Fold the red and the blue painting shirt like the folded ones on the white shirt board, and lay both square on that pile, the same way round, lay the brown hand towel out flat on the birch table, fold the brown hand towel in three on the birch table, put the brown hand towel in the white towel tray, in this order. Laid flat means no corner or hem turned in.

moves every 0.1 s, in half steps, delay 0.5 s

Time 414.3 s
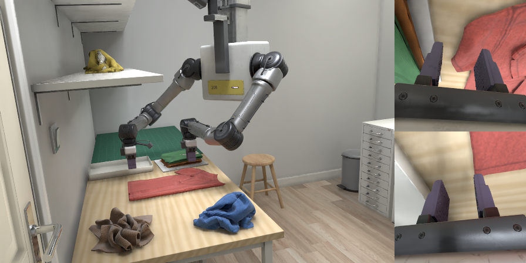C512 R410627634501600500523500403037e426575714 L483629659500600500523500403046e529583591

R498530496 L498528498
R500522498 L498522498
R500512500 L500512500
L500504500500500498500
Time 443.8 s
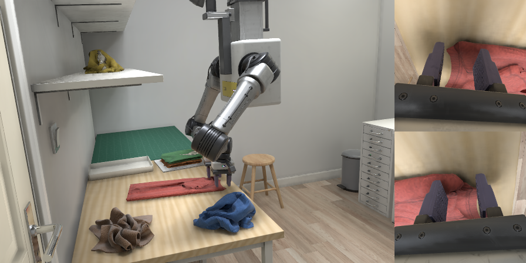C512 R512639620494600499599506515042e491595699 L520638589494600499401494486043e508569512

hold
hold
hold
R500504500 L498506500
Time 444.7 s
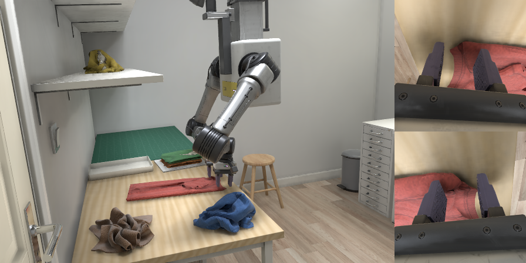C512 R513639621492600499599508515045e491596699 L521638589491600499401491486043e509570513

hold
R500502500500500502497
R500500500500500502496
R500500500500500500509
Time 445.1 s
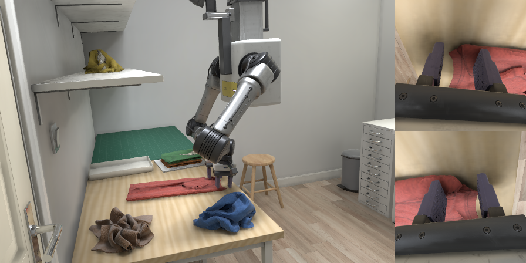C512 R513641620492600499599508515045e492596699 L521640589491600499401491485043e509571513

R500500500
hold
hold
hold
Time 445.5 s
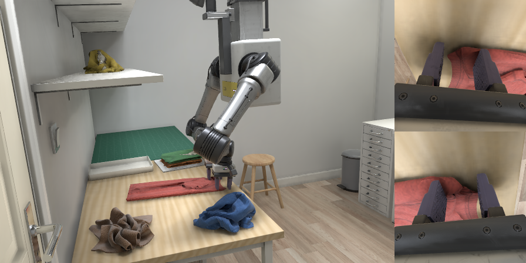C512 R512642620491600499599509515045e492596699 L520642589491600499402491485043e509571513

R500502500 L500502500
R500504500
R500506500 L500502500
R500506500 L500502500
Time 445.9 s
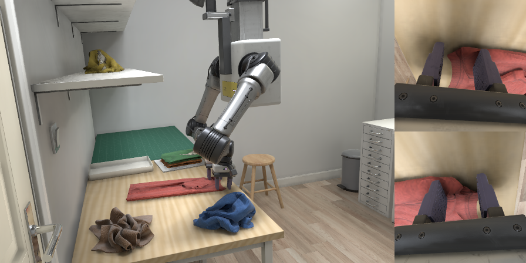C512 R512642620491600499599509515044e492596699 L520642589491600499402491485043e509571513

R498506500 L500502500
R498506500 L500502500
R498506500500500500494 L498504500500500500495
R496508500500500502500 L496502500
R492506499500500504490 L496500500500500502490
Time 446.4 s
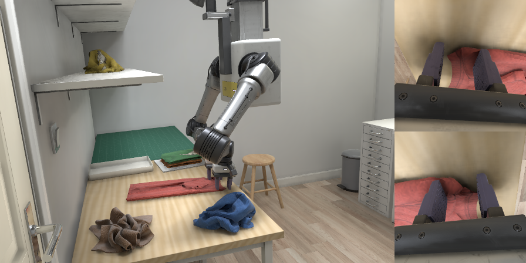C512 R512642620491600499599509515044e492596699 L520642589491600499402491485043e509571513

R492506499501502506500 L494500497500500504500
R492506499501502506490 L494500497500500504487
R492504499502500504492 L494500497500500504500
R492504501500500504490 L494502499500500504494
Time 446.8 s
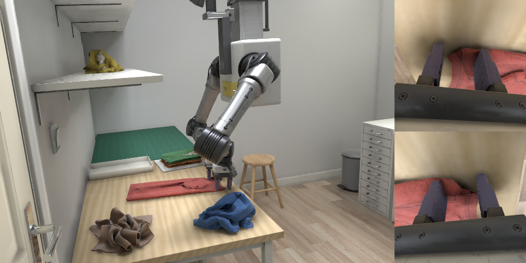C512 R512643620492600499599509515044e492596699 L520643589491600499402491485043e509571513

R492504501499500506500 L494502499
R494504501502500504494 L494502499500500502495
R492506499502500504500 L494502499500500504500
R492504499500500504494 L492502499500500504493
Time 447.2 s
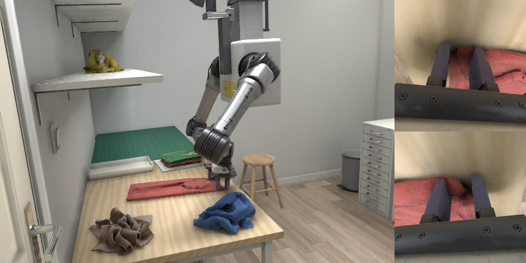C512 R511643620489599498598511514031e492596699 L519643589489599499402489485027e509571513

R492504501500502504500 L494502499498500504500
R492504501500502504495 L494502499498500504497
R492504501502500504500 L494504499500500504500
R492504499502500504500 L494504499
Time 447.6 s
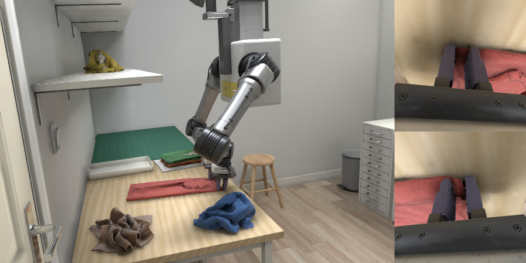C512 R510643620486599498598514515017e491596699 L518643589487599498402487485017e509571513

R492504499500500504500 L494504497500500504500
R492504501500500504500 L492502497
hold
L498504500
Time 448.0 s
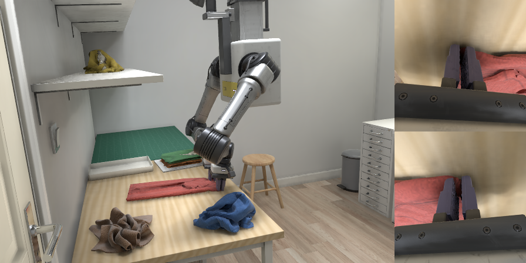C512 R509643620484599497598516514008e491595699 L516643588484599498402484485007e509571513

hold
R496506500
L498506500
hold
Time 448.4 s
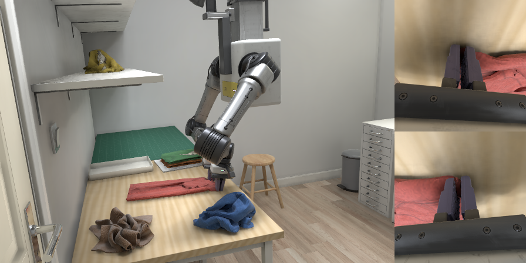C512 R508643619481598497597519514007e491595698 L515643588481598498403481485006e509571513

hold
R502500502500500504500 L502500500498500504500
R506496503499500506500 L508496501497500508500
R514494503499500508500 L516494502497500508500
R522492504499500510500 L522492502497502508495
R528494505499500508500 L528494505497502508500
R532496505499500508500 L531496507499500508500e528526505
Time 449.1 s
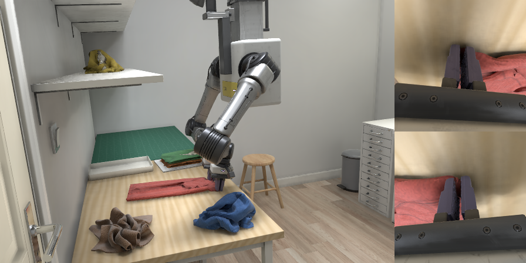C512 R508643619481598497597520514007e491595698 L515643588481598498403481485006e509571513

R534496503499500508500 L533496507499500508500e542532500
R536498503499500506500 L536498503499500508500e538528502
R534500505499500506500 L534500503499500508500e529524507
R529500507499500506500 L530500505499500506500e534524505
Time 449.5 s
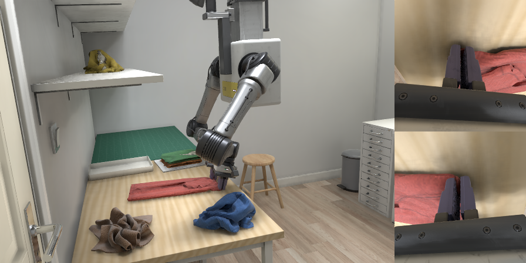C512 R511641620474597496596526514006e493596698 L519641589475597496404474486005e511573514

R524500504500500504500 L524500504500500504500e536522502
R518500502500500504500 L518500502500500504500e530516499
R508500501 L510500501e516508502
R502500500 L502500500e506502501
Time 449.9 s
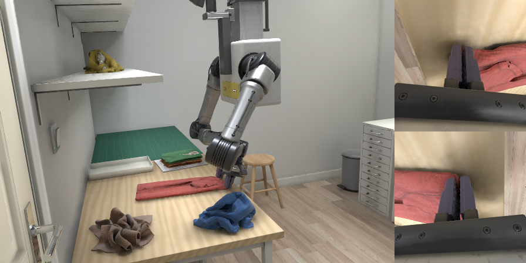C512 R518641621469595496594531514006e497599697 L526641590469595495406469487003e518579515

hold
hold
R498488500500500496500 L498488500500500496500
R496474500501500492500 L496474500501500494500
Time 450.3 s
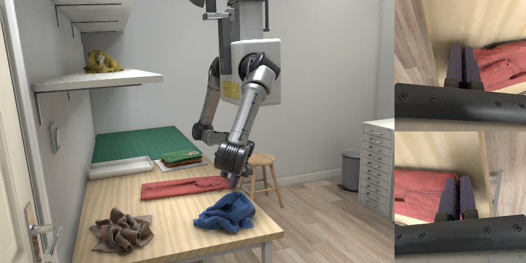C512 R523641622466594495593534514006e500600696 L531641591466594495407466487003e525584515

R490460499501500490500 L490460497501500490500
R486452499501500488500 L486452497501500488500
R478446496501500486500 L478446496501498486500
R472444495504500484500 L470444497502498484500e467470487
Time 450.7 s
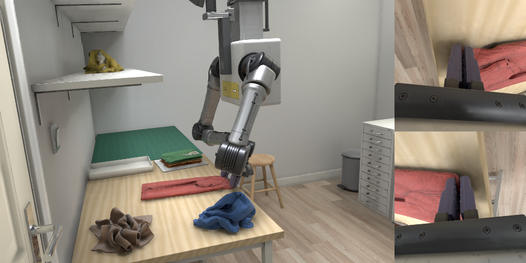C512 R523640622466594495593534514006e501600696 L531640591467594495407466487003e526584515

R464448495504502484500 L460446494504500484500e461460486
R454450494503500486500 L452450493503500486500
R451456491501500486500e461484492 L448456493501500486500
R451462491501500486500e447476491 L446462493501500486500
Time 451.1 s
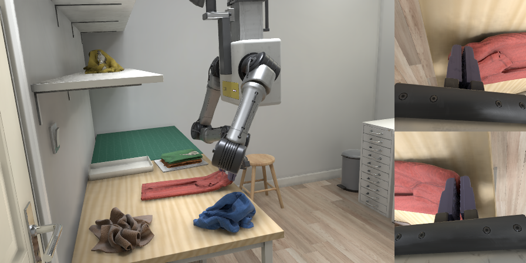C512 R521631622475597496596526514006e499599697 L529631590474597496404474486003e523581513

R446466493503500486500e431462491 L443466490501500486500
R442468492503500486500e420452492 L439470490503500486500
R439474490501500488500e418444496 L435474490503500488500
R441480490501500488500e422440500 L437480490501500488500
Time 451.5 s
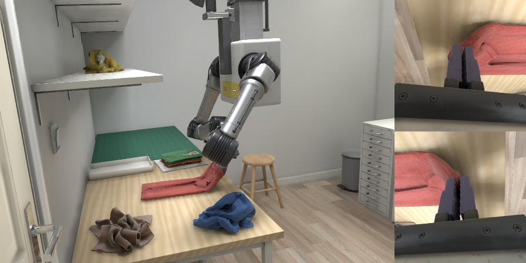C512 R513619620486599498598514515006e493597695 L520619589486599498402485485003e516573510

R440484492501500486500e427434505 L436484492501500488500
R438488492503500486500e435436504 L435486490501500488500
R436490492503500488500e455450504 L433490489503500488500
R439492490501500488500 L433494489503500488500
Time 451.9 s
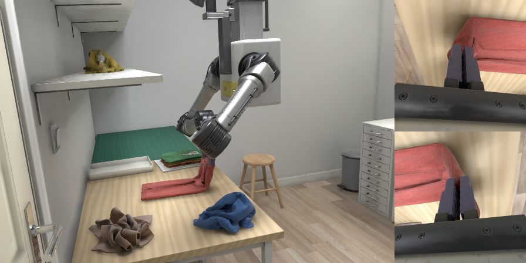C512 R500612618496600500599504515006e479590693 L507612587496600499401496485003e509564506

R439498490501500488500 L435498490501500488500
R437502490501500488500 L435502490501500488500
R437506490501500488500 L433504489501500488500
R438508492503500488500 L433508489501500488500
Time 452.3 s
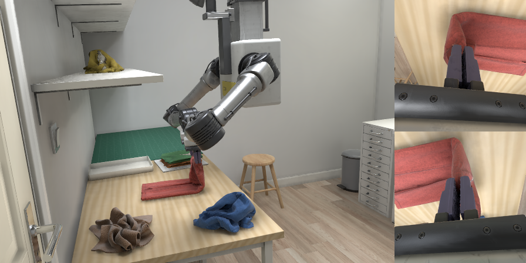C512 R487609617506600501599494515006e463576694 L492608585505600500401505485003e504556505

R438512492501500488500 L435510492503500488500
R441514490501500488500 L437514490503500488500
R441518490501500488500 L437520490501500488500
R441524490501500488500 L437524490501500488500
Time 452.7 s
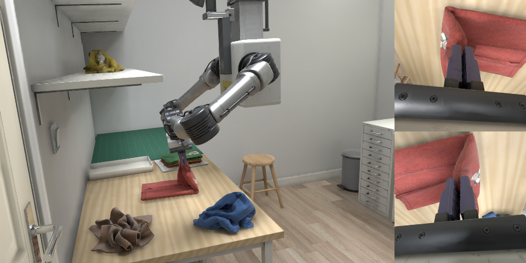C512 R473608614516599502598484515006e458570694 L477608583515599502402515486003e500552506

R444530493503500488500 L439528490501500488500
R446534493503500486500 L443534490501500486500
R448540493501502486500 L447540491501498486500
R452544493501502486500 L448544493503498486500
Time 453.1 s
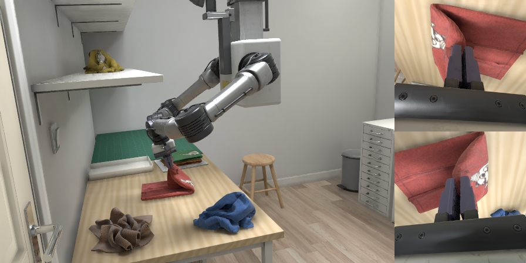C512 R459611612525597504596475514006e456567693 L463611580525597503404525486003e496551510

R460550494503500486500 L456550494503500486500
R468552495504498484500 L464554495502500484500
R476554496501500486500 L474554495502500484500
R482552498501500488500 L482550496501500486500
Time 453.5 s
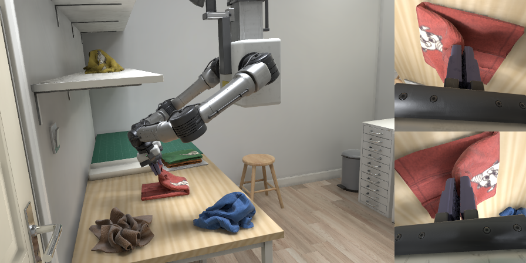C512 R447618611535593505592464514006e455567687 L450618578535594505408535486003e490553519

R490542499503500490500 L490542497501500490500
R496530500503500492500 L494530497501500494500
R498516500500500496500 L498516498
hold
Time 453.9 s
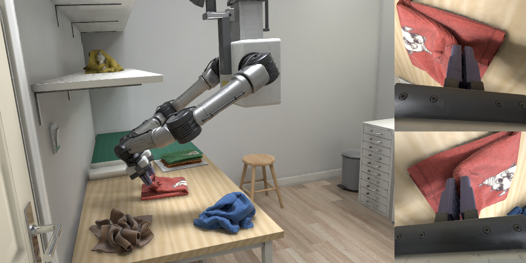C512 R439629609546588507587453513006e455568677 L441629577546588507413547487003e486557533

hold
hold
L500500500
hold
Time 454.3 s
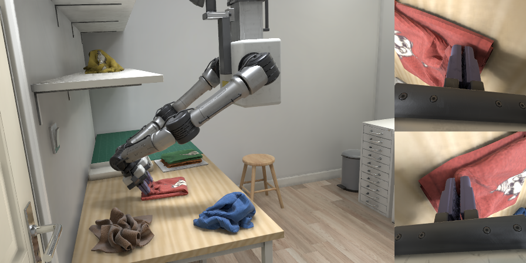C512 R437637609553585508584447512006e457570668 L439637577552585508416553487003e483561547

hold
R498502500 L498502498
R498502502 L499504494
R496502502 L499504494
R496504502 L499504492
R496504502 L499504492
R496502504 L499504494
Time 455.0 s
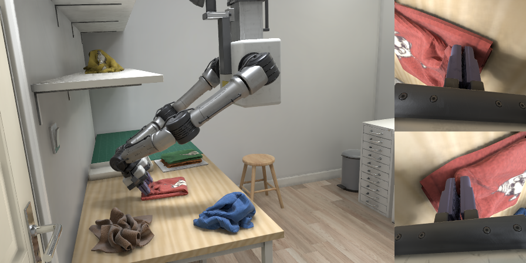C512 R437638609553585508584447512006e457570668 L439637577552585508416553487003e484561548

L498502496
hold
hold
R500502500
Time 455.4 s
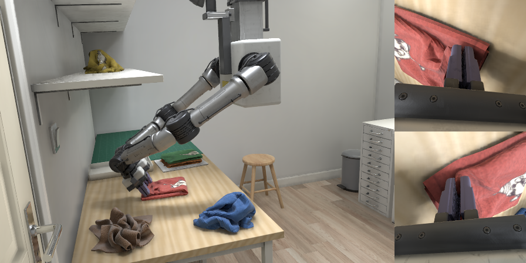C512 R436638610553585508584447512006e457570667 L438638575552585508416553487003e483562549

hold
R500500500500500500505 L500500500498500500510
R500498500 L500498500498500500507
R500496502500500500515 L498494500500500500517
R498494500 L498494498
R496494498500500500512 L498494498500500500521
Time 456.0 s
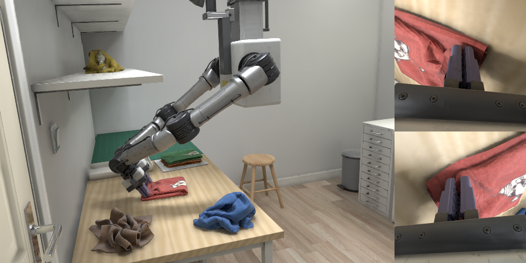C512 R435639610553585508584447512006e457570667 L438639575552585508416553487003e483562549

R496494498 L498494500
R496494498 L496496500
L496498500
hold
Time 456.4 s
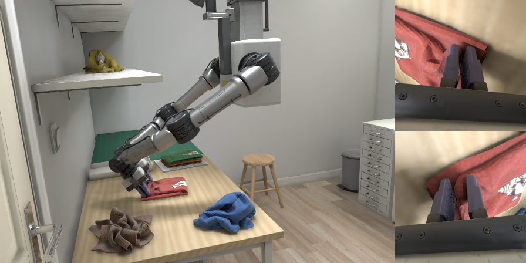C512 R435638610553585508584447512021e457570667 L438638575552585508416553487013e483561549

hold
R492490499 L494488497500500498503
R484476496500500500505 L486476497500500500507
R482466494500500504500 L482466496500500504500
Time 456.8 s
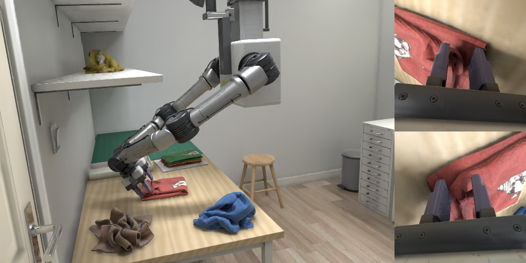C512 R434637610553585508584447512032e457570667 L437637574552585508416553487030e483561549

R488464497499500506509 L488464495499500506511e496478463
R504466502499500512500 L505468494499500512500
R516468506498500520500e490492557 L521470494498500518500
R531472509496500524504 L539472492496500522504
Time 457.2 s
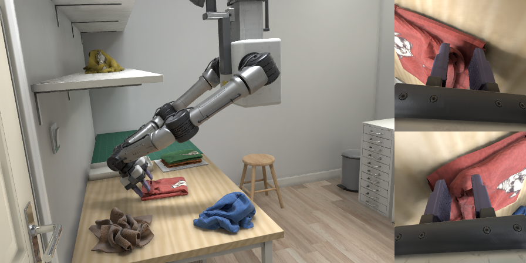C512 R433635610553585508584447512032e456569667 L436635574553585508416553487030e483560550

R545474512495500526500 L557474492495500526500
R555478517495500526504 L569476493497502528504
R561482518495500528500 L575480493497502526500
R561488518495500526503 L573488497498500524503
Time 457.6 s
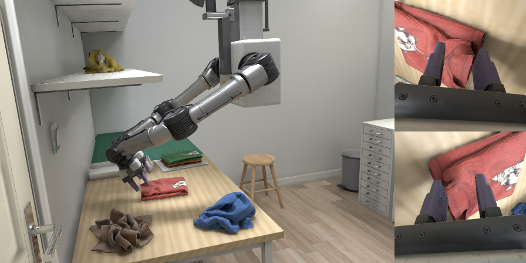C512 R432627609546588507588453513041e454567671 L435628573546589507412546487041e482556541

R559494518496500520500 L566494502498500520500e539494450
R557500516499500514500 L564498506499500514503e532498463
R557502516499498512500 L562502506499500512500e529504471
R561502516499500512505 L564504506499500510500
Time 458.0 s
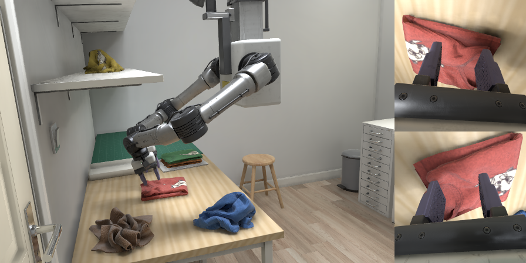C512 R442622612527596504595473514049e454566686 L448622571527596503405527486049e491553518

R565506518499500510500 L564504508499500510500
R561506518497500510500 L561506510499500510504
R557508518499500510500 L555508511499500510500
R549508515499500508503 L547508511499500508500
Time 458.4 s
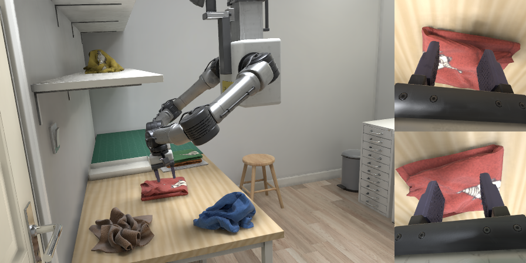C512 R455621616512599502598488514052e457568695 L463621571513599502402513485055e500552506

R537508510499500506500 L537508508499500506500
R523506506 L522506504
L508502503
hold
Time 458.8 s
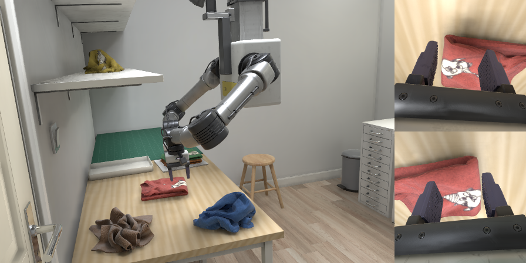C512 R469622620504600500599496514057e461572701 L476622573505600501401505485059e507555501

hold
R500500500 L500500500
R500502498500500502500 L500502502498500502500
R501504494500500504500 L497504508498500504500
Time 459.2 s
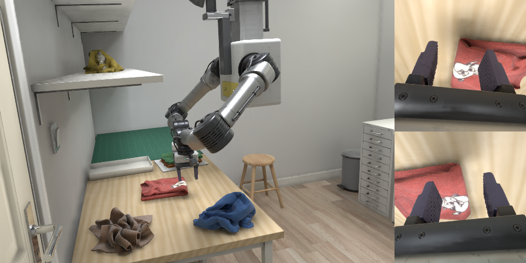C512 R476623622500600500599500514060e465575703 L483623574501600501401501485059e510557500

R499508490499498506496 L494508516499500506497
R497512486497498510500 L492512521499502510500
R498514482497500512492 L492518525497502514500
R498520482499500514500 L492522525497500514500
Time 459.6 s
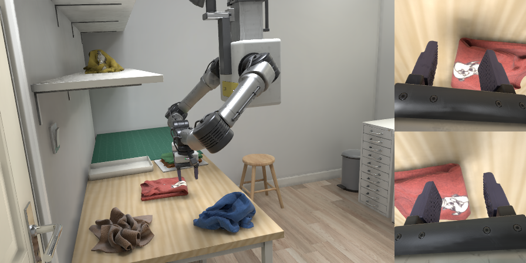C512 R476623622500600500599500514060e465575703 L483623575501600500401501485059e510557500

R497524486499500512493 L492524519499500514500
R499524490497500510500 L493526511499500512494
R501528494497500508500 L495528508499500508500
R500532496 L499532508
